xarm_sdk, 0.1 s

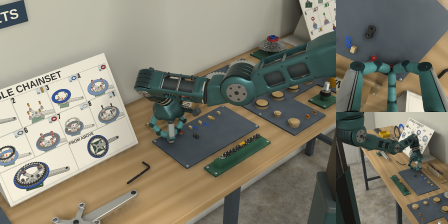R 274 482 5, 0 0 -100, -70 71 0, 7, tips 0 -13 136, 10 6 136, -10 6 136. Base. Camera -808 364 843, 82 9 -56, 9 -100 -3
arm.set_servo_cartesian([274.1, 481.6, 4.6, 179.8, -0.1, -135.5])
arm.set_gripper_position(43)
arm.move_thumb(0.0, -13.2, 135.8)
arm.move_index(10.1, 5.8, 136.0)
arm.move_middle(-9.8, 5.6, 135.7)
base.move(0.0, 0.0, 0.0)

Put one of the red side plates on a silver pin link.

arm.set_servo_cartesian([274.1, 481.2, 7.5, 179.8, -0.1, -135.5])
arm.set_gripper_position(31)
arm.move_thumb(0.0, -13.1, 135.8)
arm.move_index(8.4, 5.0, 134.7)
arm.move_middle(-9.6, 5.1, 134.7)
base.move(-0.3, 0.0, 0.0)
